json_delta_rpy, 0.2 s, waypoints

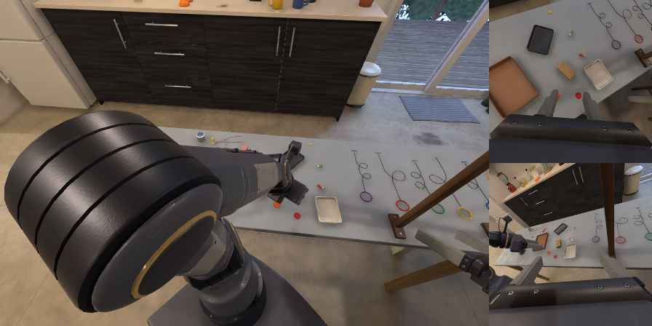R 406 -91 1003, 33 79 -53, 77 -54 -33, 110. L 336 209 879, 50 -1 -87, 13 -99 9, 48. Camera 21 56 1419, 41 46 -78, 74 -67 0

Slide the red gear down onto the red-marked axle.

{"right": {"position": {"x": 0.0, "y": -0.2, "z": 0.0}, "rotation": {"roll": 0.0, "pitch": 0.0, "yaw": 0.1}}, "left": {"position": {"x": 9.1, "y": -18.5, "z": -28.2}, "rotation": {"roll": 1.3, "pitch": 2.2, "yaw": 0.5}}}
